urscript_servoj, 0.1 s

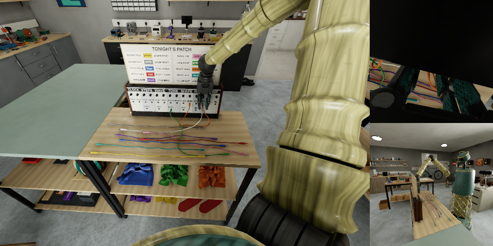R joints 156 38 -12 104 -38 -47 39, 645 -578 131, 0 0 -100, -65 -76 0, 28. Torso joints 625. Base. Head -37 40. Camera 120 -54 622, 61 -46 -65, -60 -80 0
servoj([2.7154, 0.6560, -0.2125, 1.8105, -0.6667, -0.8245, 0.6776])
rq_move(191)
set_torso([0.625])
set_base([0.000, 0.000, 0.0000])
set_head([-0.6451, 0.7052])

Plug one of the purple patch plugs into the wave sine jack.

servoj([2.7825, 0.6233, -0.2590, 1.8868, -0.6517, -0.8038, 0.7636])
set_base([0.000, 0.000, -0.0002])
